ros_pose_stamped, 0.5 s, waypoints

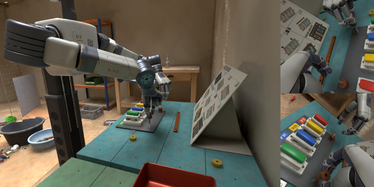R 516 -86 883, -2 2 -100, -2 100 2, 16, tips 14 30 124, 24 59 125, 6 61 125, -10 42 56, -22 41 51. L 512 122 898, 0 0 -100, -72 69 0, 34, tips 15 -22 124, 24 -72 125, 7 -72 125, -10 -40 66, -21 -39 59. Base. Camera 734 -684 1138, -38 89 -25, 92 38 -5
right_pose: {position: {x: 0.5157, y: -0.0857, z: 0.8831}, orientation: {x: 0.012, y: -1.000, z: -0.011, w: 0.009}}
right_gripper: {position: 0.0155}
right_thumb: {thumb_x: 0.0141, thumb_y: 0.0298, thumb_z: 0.1237}
right_index: {index_x: 0.0241, index_y: 0.0592, index_z: 0.1254}
right_middle: {middle_x: 0.0061, middle_y: 0.0614, middle_z: 0.1249}
right_ring: {ring_x: -0.0098, ring_y: 0.0417, ring_z: 0.0565}
right_little: {little_x: -0.0217, little_y: 0.0413, little_z: 0.0509}
left_pose: {position: {x: 0.5125, y: 0.1223, z: 0.8977}, orientation: {x: 0.392, y: -0.920, z: 0.001, w: 0.001}}
left_gripper: {position: 0.0343}
left_thumb: {thumb_x: 0.0151, thumb_y: -0.0223, thumb_z: 0.1245}
left_index: {index_x: 0.0235, index_y: -0.0717, index_z: 0.1253}
left_middle: {middle_x: 0.0066, middle_y: -0.0715, middle_z: 0.1253}
left_ring: {ring_x: -0.0098, ring_y: -0.0402, ring_z: 0.0660}
left_little: {little_x: -0.0210, little_y: -0.0391, little_z: 0.0595}
base: {forward: 0.0000, left: 0.0000, turn_left: 0.000}

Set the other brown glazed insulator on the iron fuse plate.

right_pose: {position: {x: 0.5155, y: -0.0864, z: 0.8673}, orientation: {x: 0.012, y: -1.000, z: -0.017, w: 0.019}}
right_gripper: {position: 0.0005}
right_thumb: {thumb_x: 0.0168, thumb_y: 0.0439, thumb_z: 0.1194}
right_index: {index_x: 0.0221, index_y: 0.0518, index_z: 0.1233}
right_middle: {middle_x: 0.0054, middle_y: 0.0554, middle_z: 0.1227}
right_ring: {ring_x: -0.0099, ring_y: 0.0417, ring_z: 0.0565}
right_little: {little_x: -0.0211, little_y: 0.0408, little_z: 0.0513}
left_pose: {position: {x: 0.5128, y: 0.1222, z: 0.8977}, orientation: {x: 0.392, y: -0.920, z: 0.001, w: 0.001}}
left_gripper: {position: 0.0341}
left_thumb: {thumb_x: 0.0152, thumb_y: -0.0219, thumb_z: 0.1245}
left_index: {index_x: 0.0234, index_y: -0.0722, index_z: 0.1252}
left_middle: {middle_x: 0.0066, middle_y: -0.0720, middle_z: 0.1254}
left_ring: {ring_x: -0.0099, ring_y: -0.0403, ring_z: 0.0651}
left_little: {little_x: -0.0216, little_y: -0.0392, little_z: 0.0590}
base: {forward: 0.0000, left: -0.0001, turn_left: 0.000}
